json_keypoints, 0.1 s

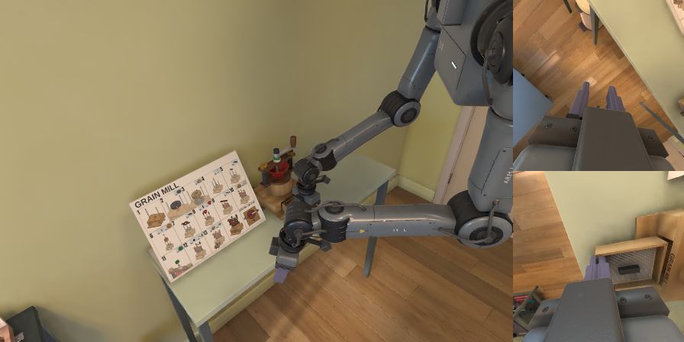R 408 -79 45, 0 0 -100, 81 -59 0, 3. L 435 270 167, 26 2 -97, 6 -100 0, 34. Base. Camera 300 790 908, 25 -77 -59, -96 -25 -9
{"right": {"points": [408.0, -79.1, 164.8, 398.8, -72.3, 44.8, 417.7, -86.2, 44.9]}, "left": {"points": [403.5, 267.8, 282.7, 436.3, 242.7, 166.8, 432.9, 296.8, 166.8]}, "base": [0.0, 0.0, 0.000]}

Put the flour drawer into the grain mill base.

{"right": {"points": [410.1, -80.4, 165.3, 402.4, -74.9, 45.3, 418.5, -86.7, 45.4]}, "left": {"points": [403.6, 267.8, 282.7, 436.3, 242.7, 166.8, 432.9, 296.8, 166.8]}}
